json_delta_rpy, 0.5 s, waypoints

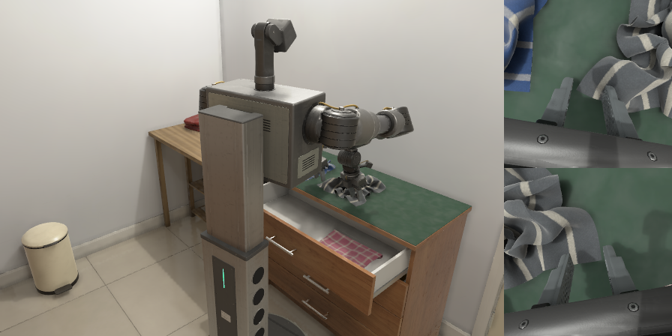R 544 -122 824, 29 -10 -95, -32 -95 0, 37. L 609 105 824, 30 -8 -95, -26 -97 0, 36. Base. Camera -924 -784 1670, 69 60 -41, 65 -76 -2

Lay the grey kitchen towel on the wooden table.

{"right": {"position": {"x": 10.8, "y": 12.8, "z": -16.8}, "rotation": {"roll": 0.0, "pitch": 0.0, "yaw": 0.9}}, "left": {"position": {"x": 0.2, "y": -21.1, "z": -17.1}, "rotation": {"roll": 0.1, "pitch": -0.5, "yaw": -9.5}}, "base": {"forward": 0.1, "left": 0.0, "turn_left": 0.0}}
